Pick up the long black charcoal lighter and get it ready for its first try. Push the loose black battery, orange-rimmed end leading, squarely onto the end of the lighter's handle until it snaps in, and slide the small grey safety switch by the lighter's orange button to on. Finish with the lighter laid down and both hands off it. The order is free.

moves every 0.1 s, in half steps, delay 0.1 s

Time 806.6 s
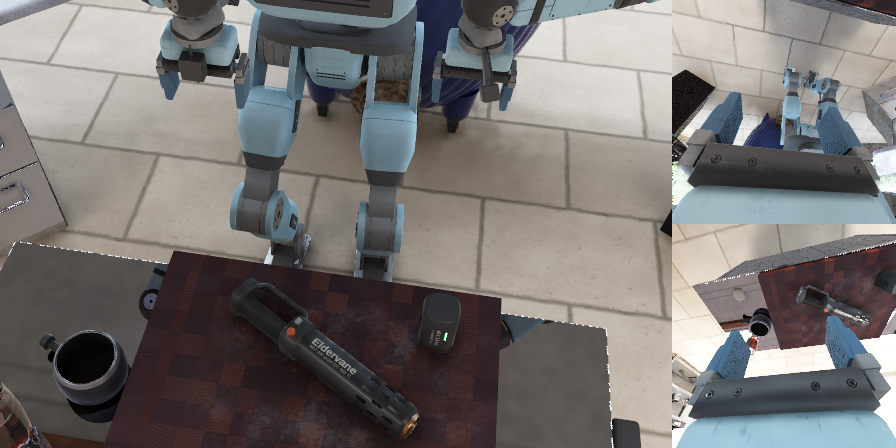C552 R460694460500600500598500483094e390662530 L560710475500600500401500517094e649678519

hold
R500504497500502500500 L500502497
R502508496502506499500 L499506493
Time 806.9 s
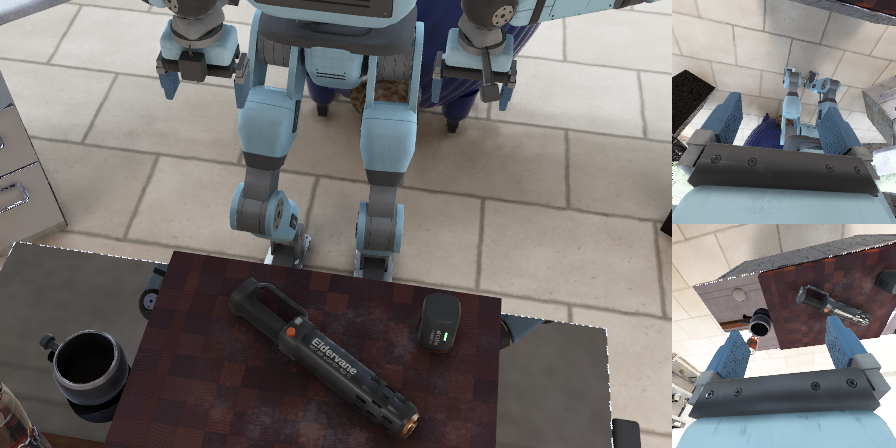C552 R460695460500600500598500482094e390662530 L560711475500600500401500517094e649678519

R505518490500514497500 L497512487502500499500
R508528485502520496500 L494518478503502500500
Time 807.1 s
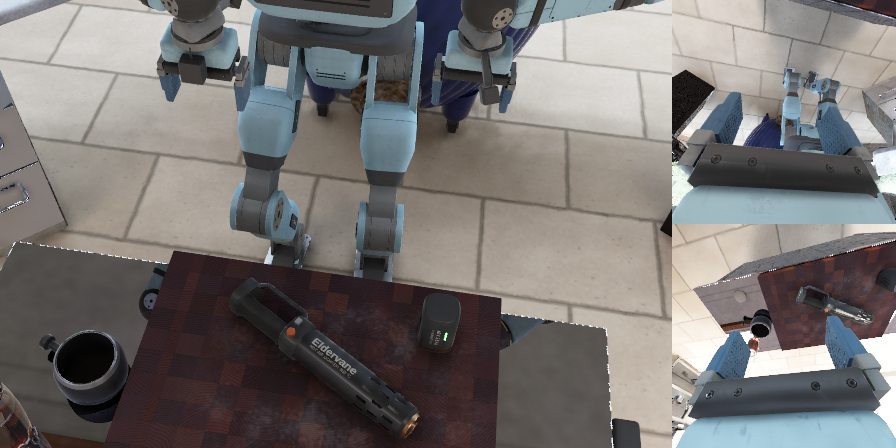C552 R461696460501600500598499479094e390663530 L560711474500600500401500517094e649678519

R508536479503528495500 L495526470503502500500
R510544475502534493500 L495530464504500499500
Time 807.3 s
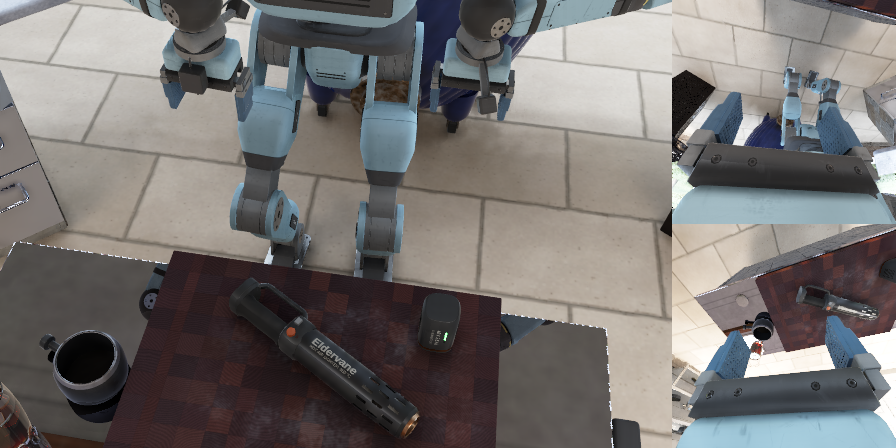C552 R462699458503600501596498471094e390664529 L559714472500600502402500518094e647679517

R513546475502534493500 L494532463
R511546477502534493500 L494534463503502500500
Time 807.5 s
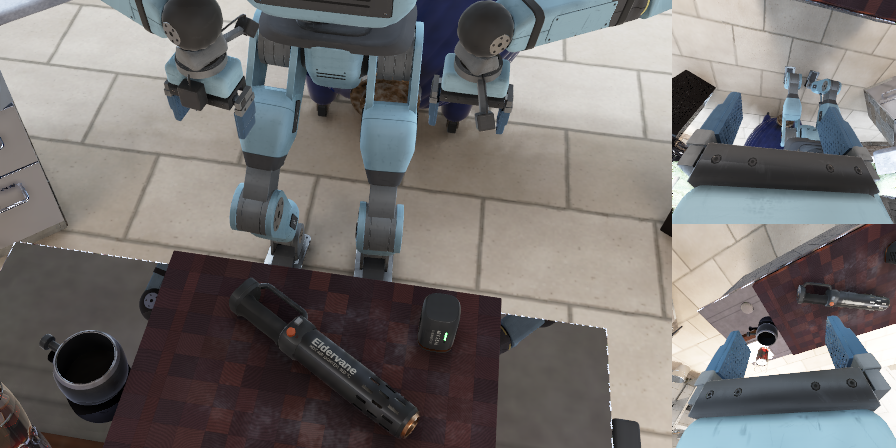C552 R463705454506600501589495455094e392668526 L558718466500600503402500518094e645680514

R511546477502536493500 L495532464504502499500
R512546474502536493461 L495532464
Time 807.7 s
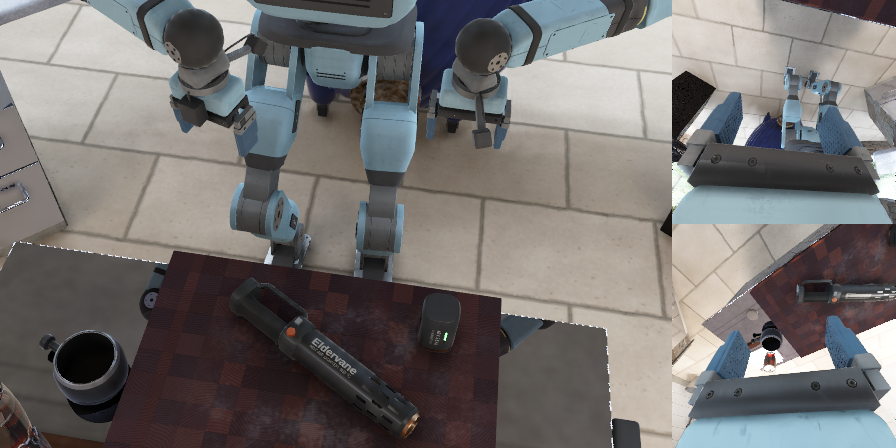C552 R464711452509600501582493443094e393670525 L558722462501600505402500519094e643682512

R512548474502536493500e511518488 L494532463503502500500e478504482
R512548474502536493500e511518488 L494532463504502499500
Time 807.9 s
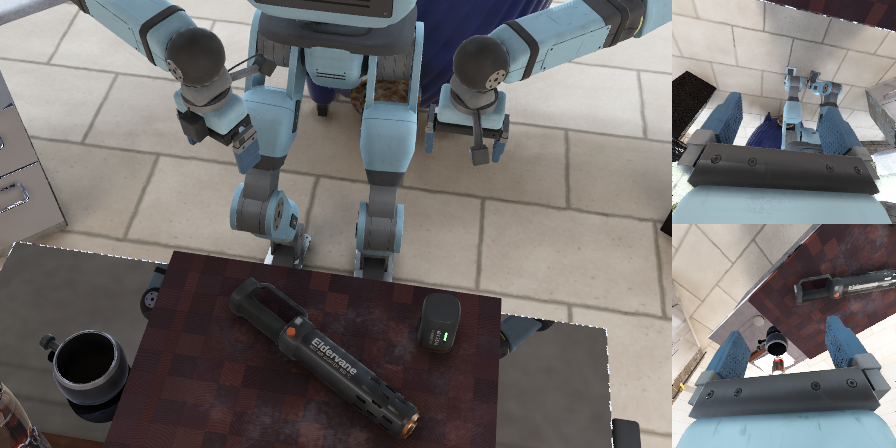C552 R466716449512599501573492432093e394673523 L557725458501600507402500519094e641683510

R513546475503536492500e511522488 L492530464
R513546475503536492500 L494532463503502500500
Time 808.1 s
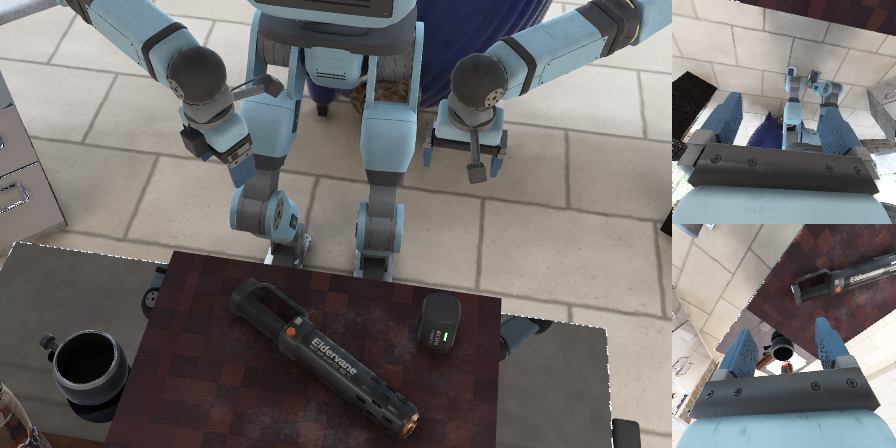C552 R467720446514599500565491425061e395674522 L557728455502600508402500520094e639683508

R512546474502536493500 L494534463504502499500
R512548474502536493500 L494532463
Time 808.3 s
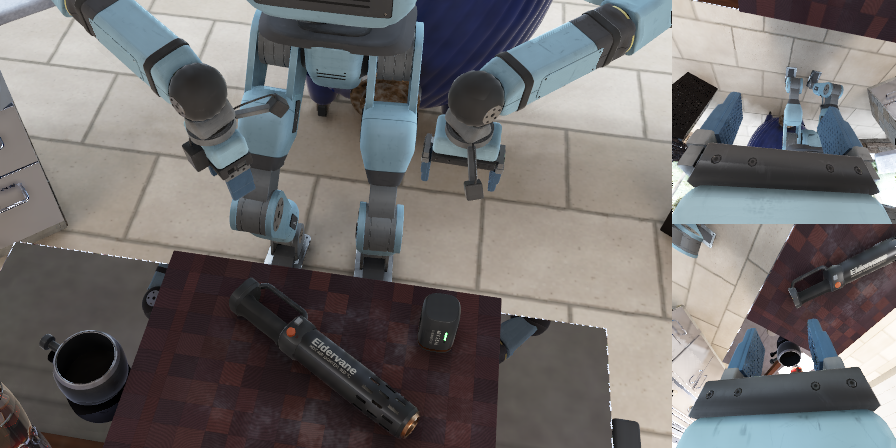C552 R469726443517598499550490414055e397678520 L556732450502600510402500521094e635685505

R512546474502536493500 L494532463503500500500
R512546474502536493500 L494532463504502499500
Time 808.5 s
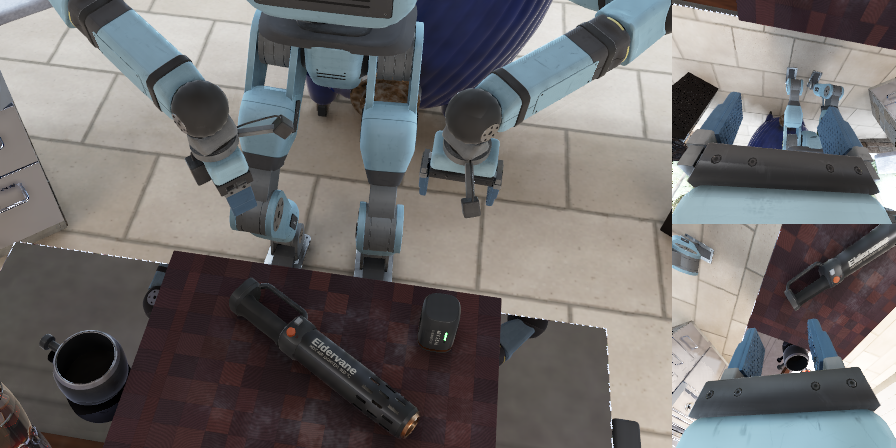C552 R470732440520598498538490408055e398681519 L555736446502599511402500521094e633687503

R512546474502536493500 L494534463
R512548474502534493500 L494532463503502500500
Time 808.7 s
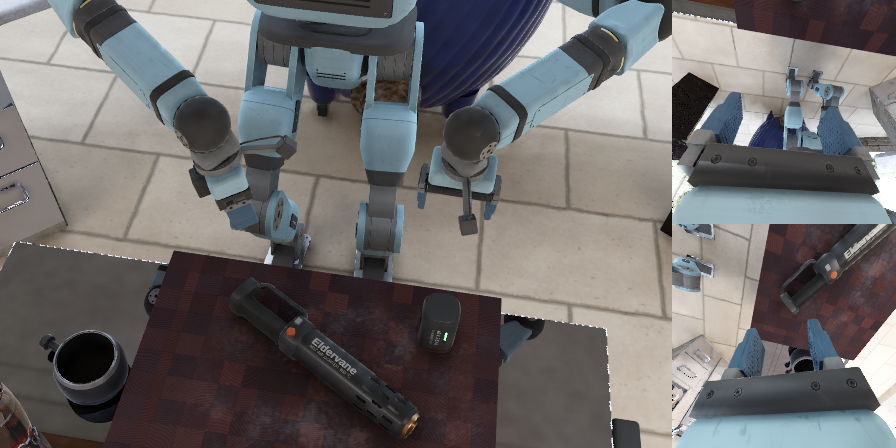C552 R471737437522597496524490403055e399684518 L554740442503599512402500521094e629688500

R512546474502534493500 L492532464504502499500
R512546474502536493500 L494532463
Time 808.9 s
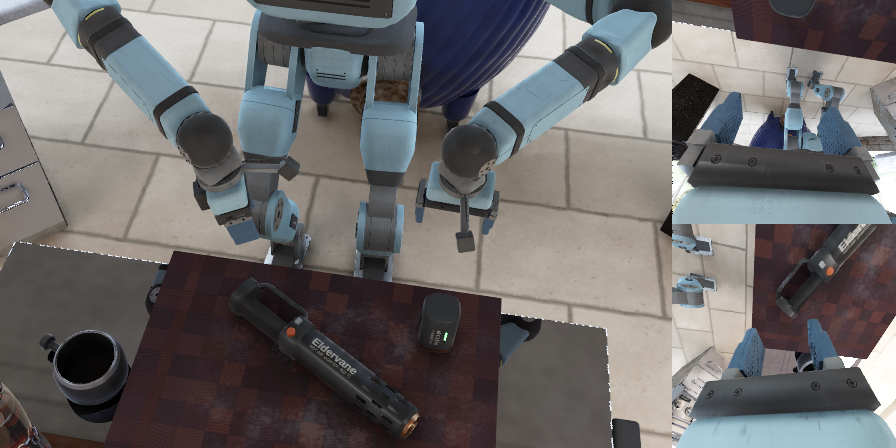C552 R473742434524597494511491401055e401687516 L554743437503599514402500522094e626690498

R510546475502536493500 L494532463502500499500e467508481
R512546474502536493500 L495530464504502499500
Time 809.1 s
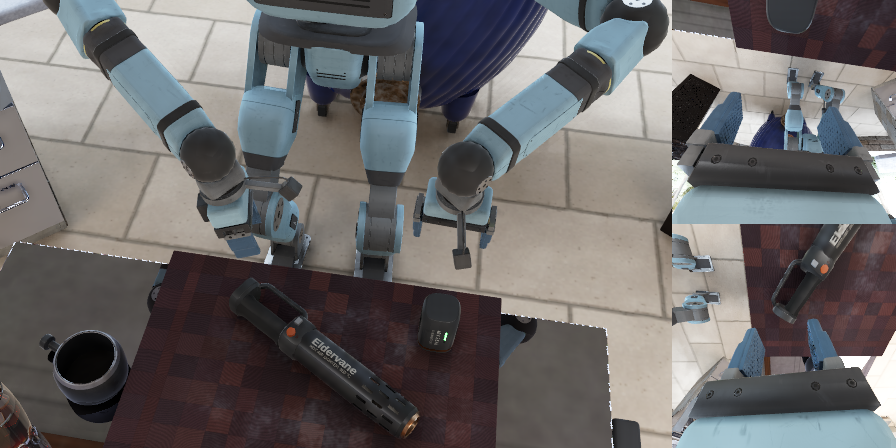C552 R473746432525596492500491400055e402688516 L553746434504599515402500522094e624691497

R512546474502536493500 L492532464
R510546472502536493500e522516491 L494534463503500500500
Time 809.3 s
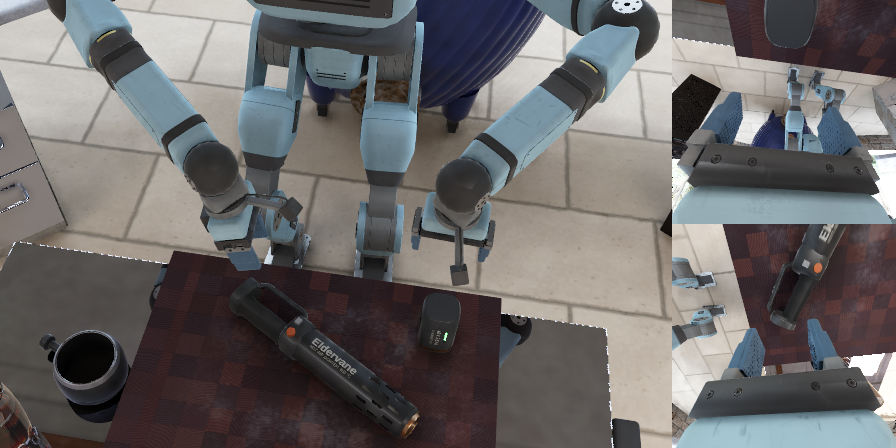C552 R475752428527596488482493402055e405693514 L552750429504598517403500523094e619693494

R512548474502536493500e523520490 L494532463503500500500
R512546474502536493500 L494532463504502499500
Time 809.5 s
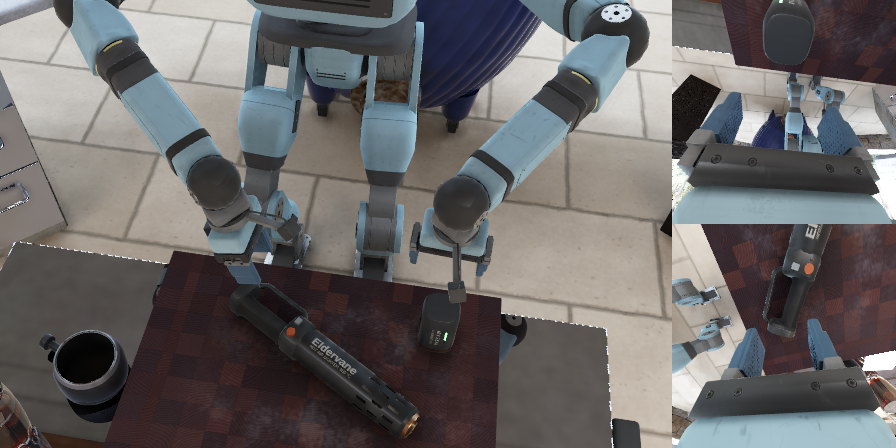C552 R476756426527595486472494404055e407693513 L552753426504598518403500523094e617694493

R509546474502536493500 L494532463
R510546472502536493500 L492532464502502499500
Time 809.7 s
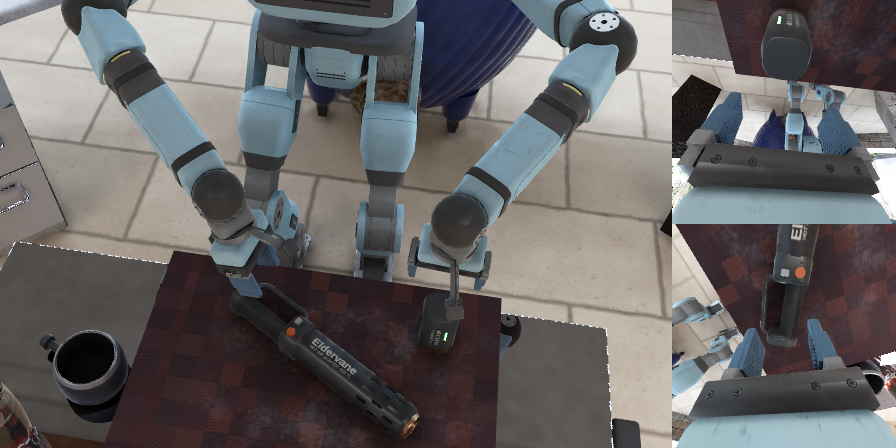C552 R477763422528595483456497410055e411698512 L551758421505598520403500524094e610698490

R510542475500532494500 L495528467503502497500
R510536481500528494500 L495526470
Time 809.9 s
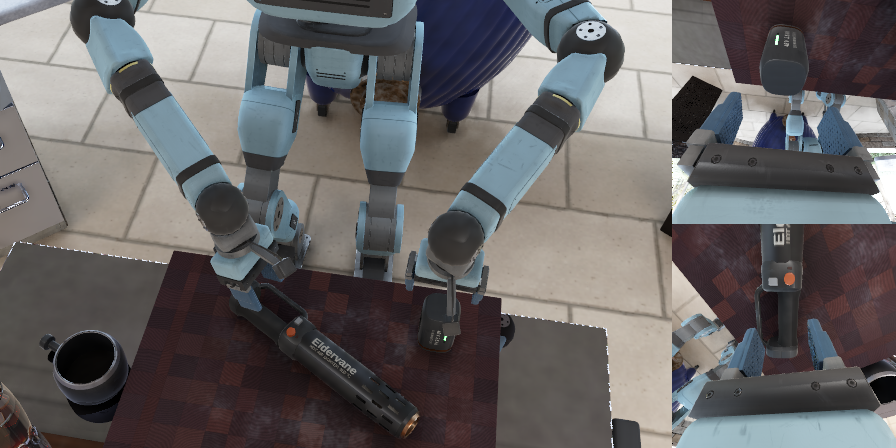C552 R479768419528594480444499417055e414701511 L550761417505598521403500525094e605700488

R505528485502522496500 L496520477503500500500
R505518490500514497500 L498512486
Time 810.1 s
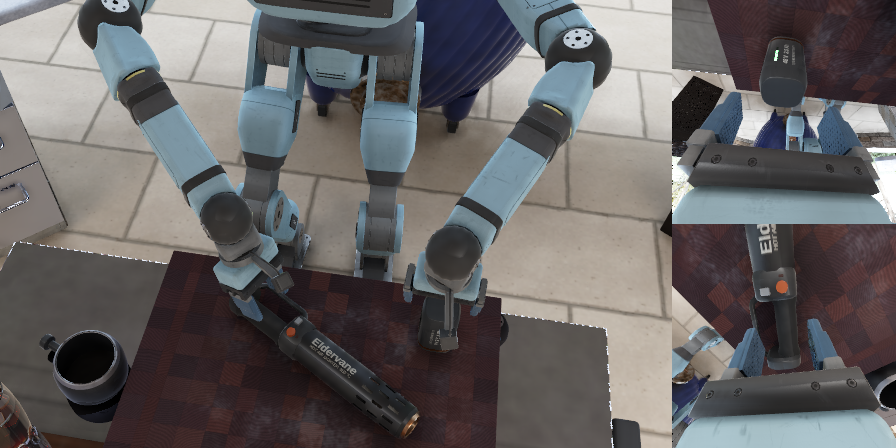C552 R479771417527594478437500422055e416703510 L550763414506597522403500525094e601702487

R503508495499508498500 L499506493
hold
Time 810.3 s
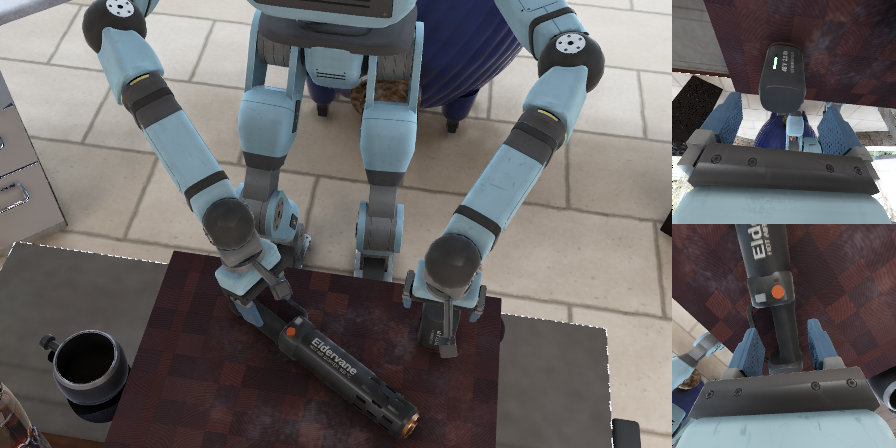C552 R480772417527593477434501424055e416704510 L550764413505597523403500525094e600703486

hold
hold
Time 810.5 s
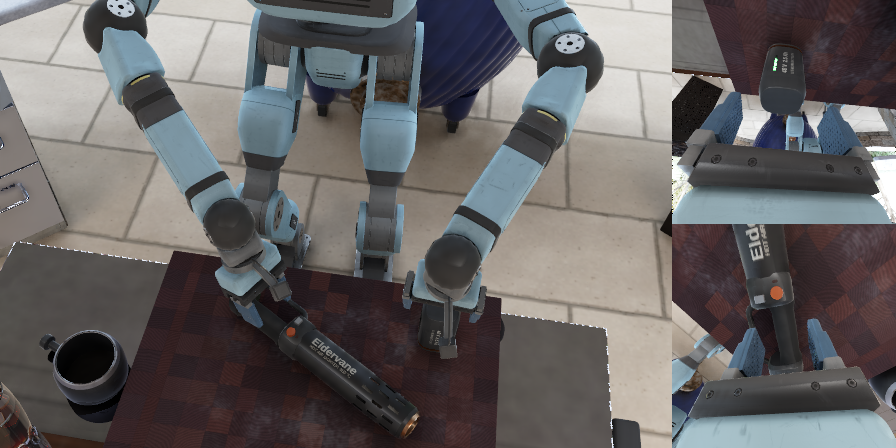C552 R480772417527593477434500425055e416704510 L550764414505597522403500525094e600703486

R500502500 L500502500
R500508500 L500508500
R498518501 L501516502500496500500
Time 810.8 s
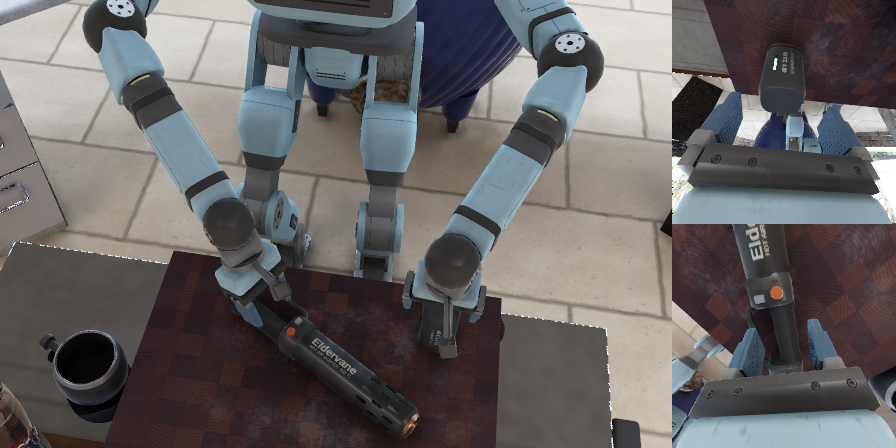C552 R480773417527593477434500425055e417704510 L550764414505597522403500525094e600703486

R500534503 L504530505500492500500
R498550504 L505544506499490498500
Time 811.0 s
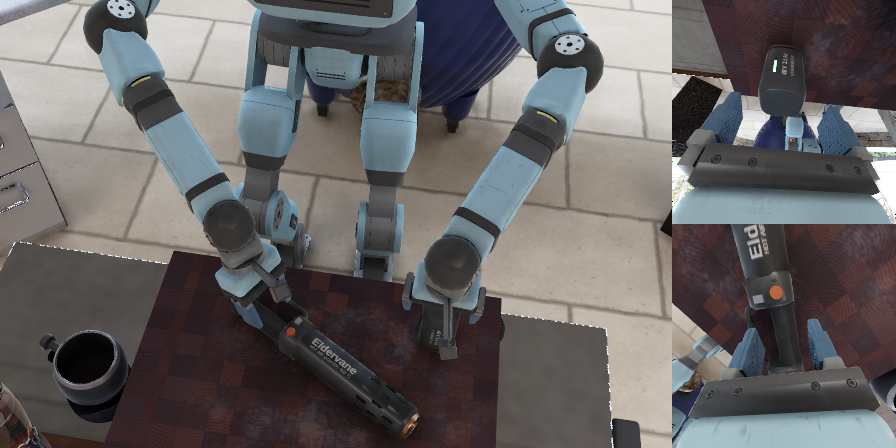C552 R479775417527593477434500425055e417706510 L550767414505597522403500522094e601705487

R500554503 L504548507499492498500
R498548501500502500500 L504544507500494500500
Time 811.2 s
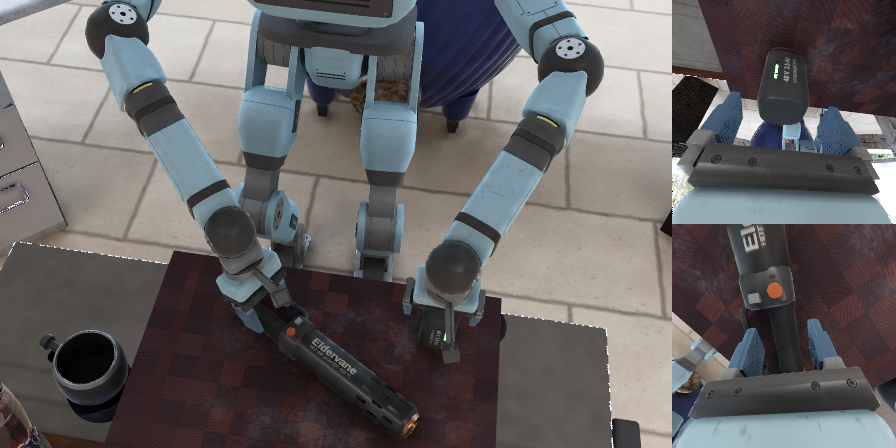C552 R479781417527593477434500425055e417710510 L550772415505597522402500519094e601707487

R500538503 L502536509
R500530503 L501528507500498500500
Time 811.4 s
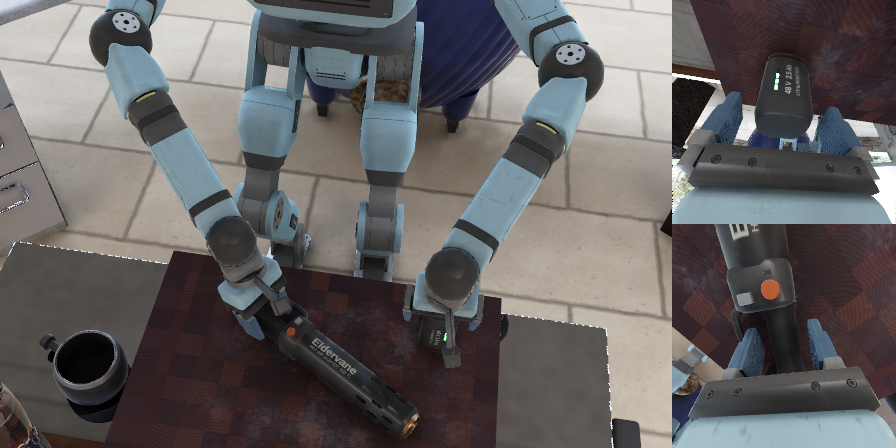C552 R479785417527593477434501425055e418711510 L551776415504597522402500517094e602708487

R500520500 L501518504
R500510500 L500512503
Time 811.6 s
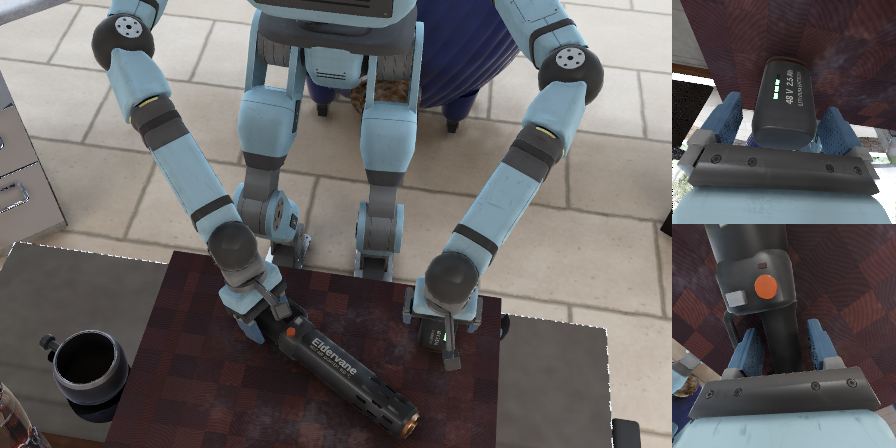C552 R479789418527593477434501425055e418714510 L551779416504597522401500516094e602710487

hold
R500502500
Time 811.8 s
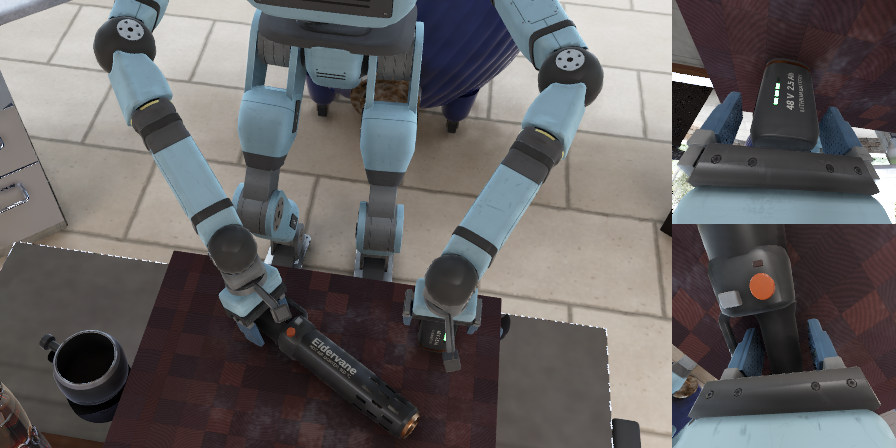C552 R479790418527593477434500425055e418714510 L551780416504597522401500516094e602711487

R500502500500500500460 L500500500500500500460
R500502500500500500460 L500500500500500500460
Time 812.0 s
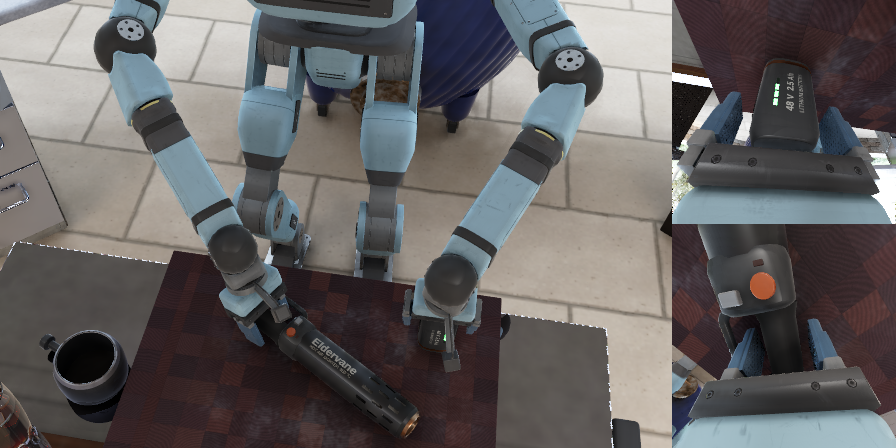C552 R479790418527593477434500425055e419714510 L551780416504597522401500516094e602711487

R500502500500500500460 L500500500500500500460
R500500500500500500460 L500500500500500500460
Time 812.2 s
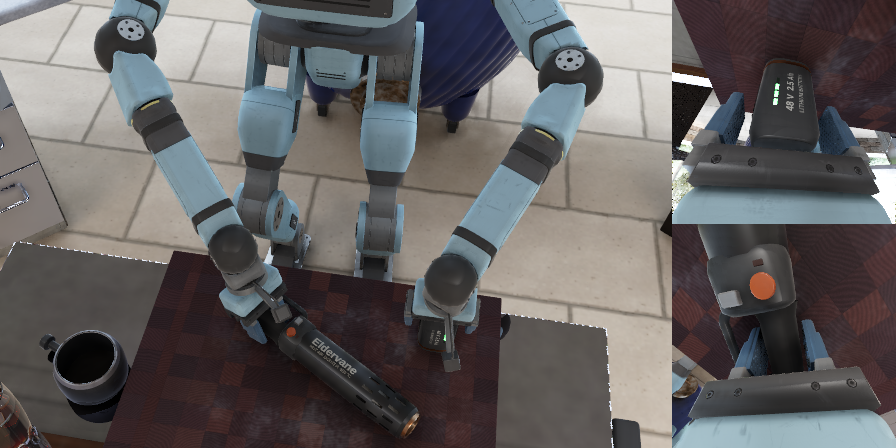C552 R479790418527594477434500425035e419714510 L551780416504597522401500516067e602711487

R500500500500500500490 L500500500500500500460
R502500499500500500490 L500500500500500500490
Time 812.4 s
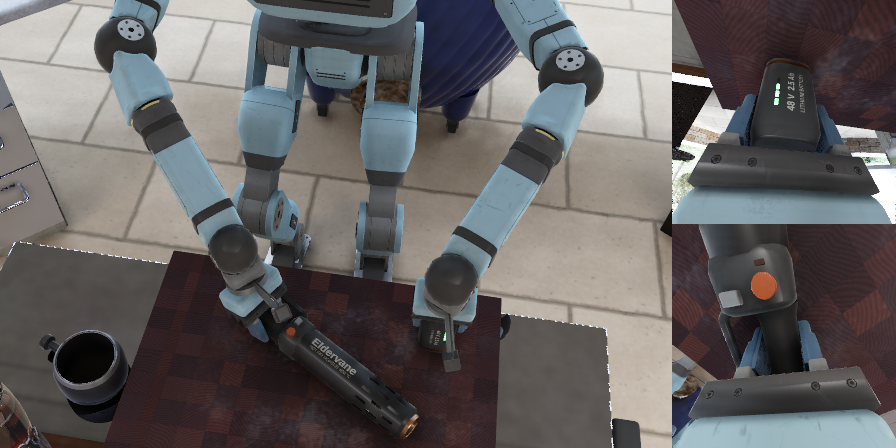C552 R479790418527594477434500425035e419714510 L551780416504597522401500516062e602711487

R502500499500500500490 L500500500500500500490
L500500500500500500490
R500500500
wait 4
R500492500 L500492500
R500482500 L500482500
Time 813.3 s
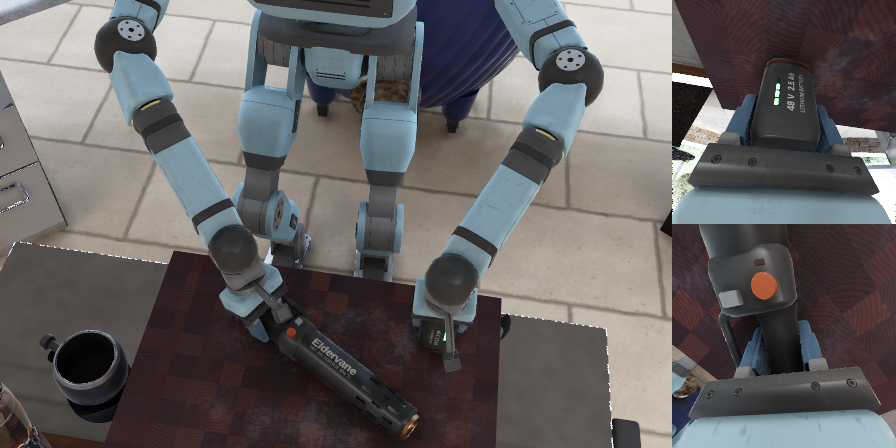C552 R479790418527594477434501425035e419714510 L551780416504597522401500516062e603711487

R500462500 L497464500498500501500
R500444500499502498500 L494448505496500501500
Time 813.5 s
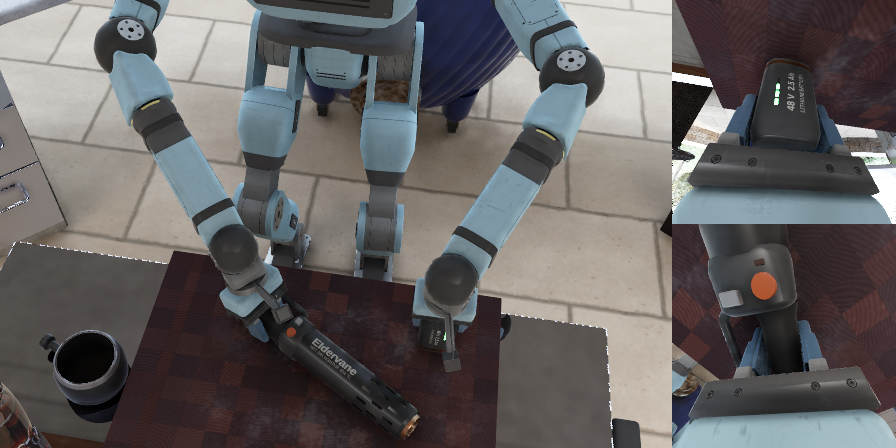C552 R479788418525594479434501425035e419712510 L551779416504597523401500517062e603709487

R500432500498506494500 L482434516490500501500e522460507
R497432503500512494500 L467432526483500502500e525450507
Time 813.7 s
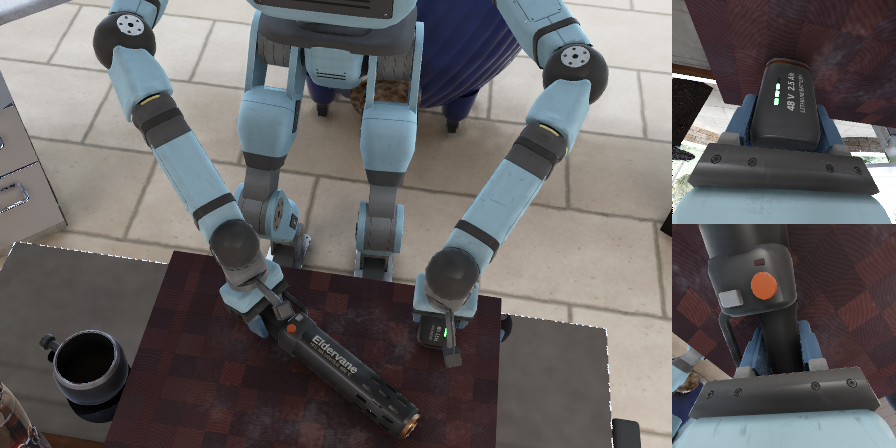C552 R479784417524595479434500425035e419710510 L550775416504598521401500516062e604708487

R496442501502518496500e491456502 L449442536474498501500
R497456503504522499500e498466501 L438452544469498501500
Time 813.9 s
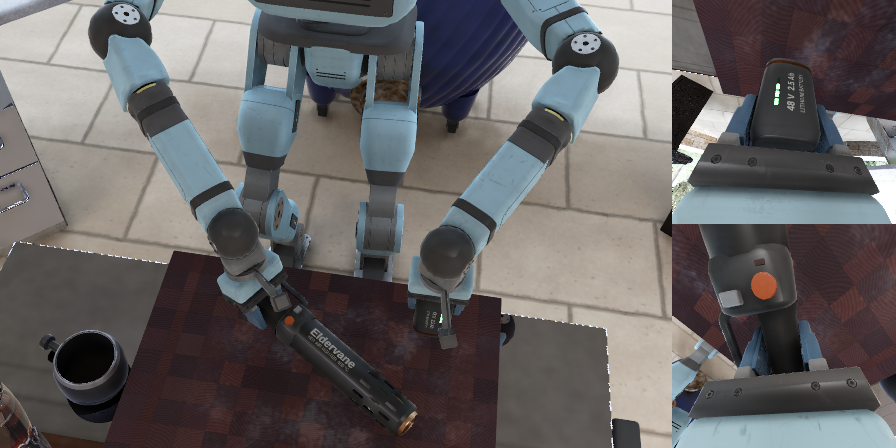C552 R479775418523595479429502430035e418703510 L546766420503599512401501516062e609700489

R498458501506524498500e500472500 L429452549466500503500
R497462503505524496500 L427454553464500502500
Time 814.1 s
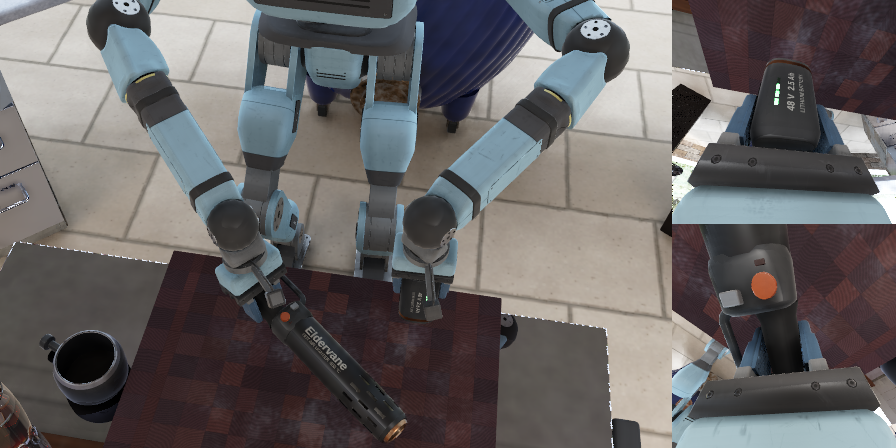C552 R478772418521596480424503436035e419701510 L540763423503600503401503515062e610697490

R494462502503524495500 L424454556464498502500
R494464502503524495500 L423454557463498503500
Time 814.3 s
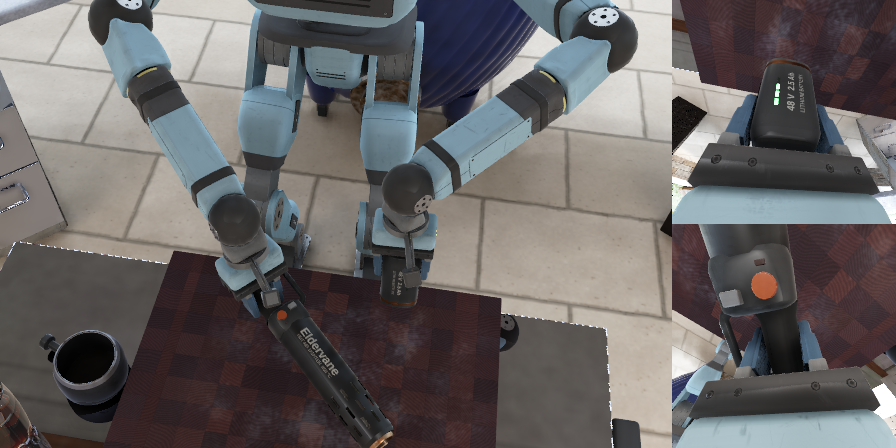C552 R478769418518597482418505444035e420699510 L532758429502599489401504515062e611692491

R496464501505524496500 L423452555463500503500
R498464501503524497500 L426454555463500503500
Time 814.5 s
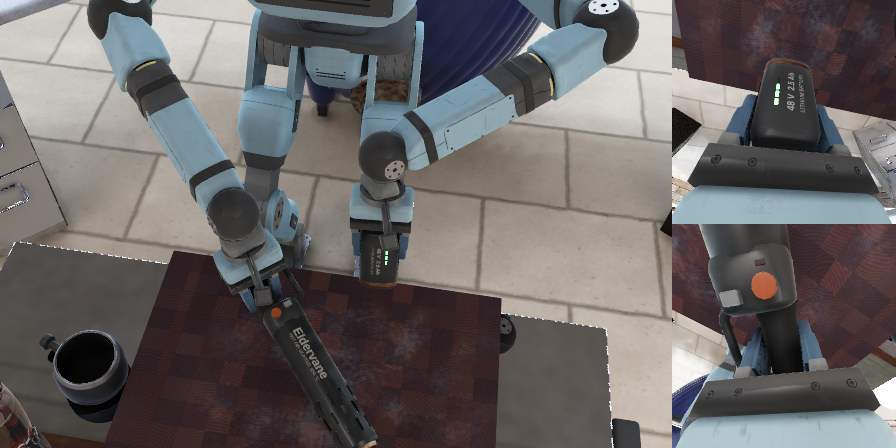C552 R477765418517597483412507452035e420697510 L523754435502597475401505513062e610688491

R498464501504524499500 L426454555463498503500
R497464503504524499500 L424452556462498502500
